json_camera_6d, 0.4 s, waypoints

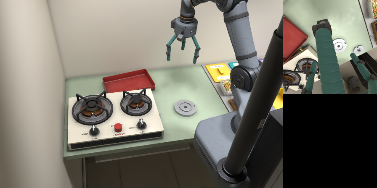R 199 -181 1338, -1 74 67, 94 -22 26, 128. Base. Camera 987, 1 -74 -67
{"arm": {"position": [0.199, -0.181, 1.338], "rotation": [-0.342, -0.631, 0.696, 0.940, -0.221, 0.261], "gripper": 0.128}, "base": [0.000, 0.000, 0.000]}

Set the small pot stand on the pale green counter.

{"arm": {"position": [0.199, -0.180, 1.337], "rotation": [-0.341, -0.633, 0.695, 0.940, -0.222, 0.259], "gripper": 0.128}, "base": [0.014, 0.082, 0.186]}
